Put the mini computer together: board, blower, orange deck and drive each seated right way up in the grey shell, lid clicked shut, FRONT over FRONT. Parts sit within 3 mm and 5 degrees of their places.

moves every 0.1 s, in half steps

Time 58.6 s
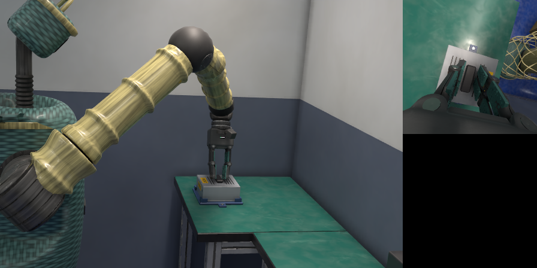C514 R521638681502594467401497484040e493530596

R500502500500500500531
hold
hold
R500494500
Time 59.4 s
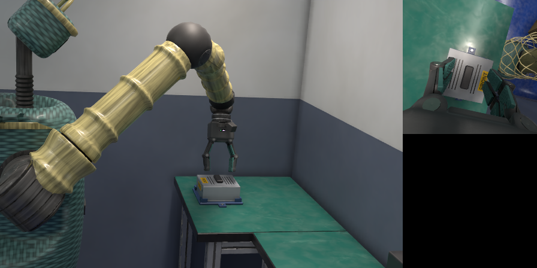C514 R521630681502594467401497484070e491527593

R478424474
R469432462
R469440460
R471448464
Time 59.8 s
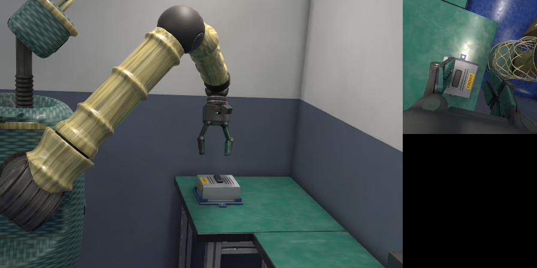C514 R516615674503594467401497484070e486517584

R478462474498500502500
R487476483
hold
hold
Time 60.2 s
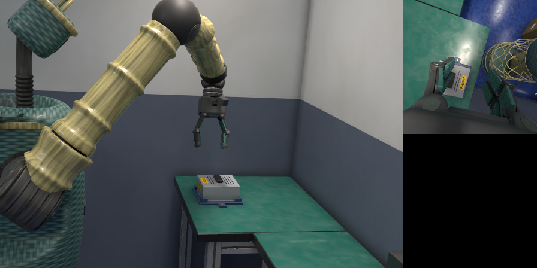C514 R512609670502594467401496484070e484513579

hold
hold
hold
hold
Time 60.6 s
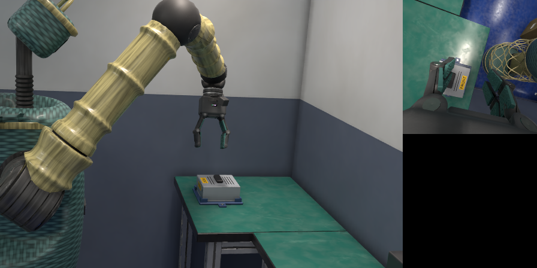C514 R512609670502594467401496484070e484513579

hold
hold
hold
hold
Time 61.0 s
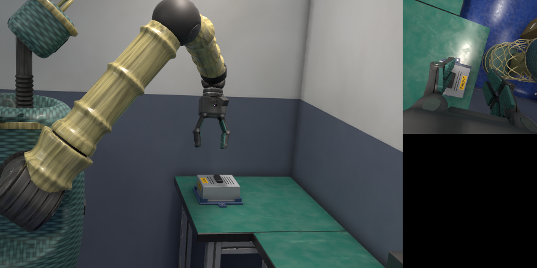C514 R512609670502594467401496484070e484513579

done
